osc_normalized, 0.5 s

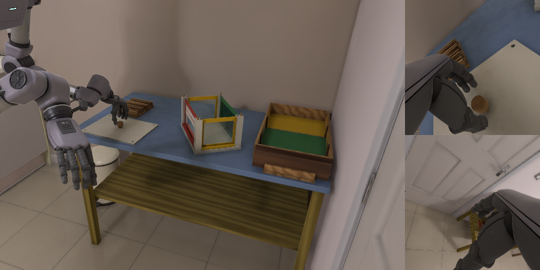R 420 -296 225, -2 -20 -98, 80 -59 11, 96, tips 15 -12 123, 26 105 124, 5 106 125, -16 106 122, -40 102 103. L 258 384 51, 0 0 -100, -25 -97 0, 53, tips 15 -13 125, 24 -80 126, 5 -81 126, -14 -81 122, -35 -81 109. Base. Camera 787 -886 673, -10 88 -46, 99 13 4

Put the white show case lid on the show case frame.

[0.000, 0.000, 0.000, 0.000, 0.000, 0.000, -1.00, 0.000, 0.000, 0.000, 0.000, 0.000, 0.000, 0.000, 0.000, 0.000, 0.000, 0.000, 0.000, 0.000, 0.000, 0.000, 0.003, 0.000, -0.103, 0.000, 0.000, 0.000, 0.23, 0.006, -0.086, -0.009, -0.002, 0.048, -0.003, 0.000, 0.028, -0.003, 0.002, 0.018, 0.000, 0.004, 0.020, 0.000, 0.000, 0.000, 0.000]
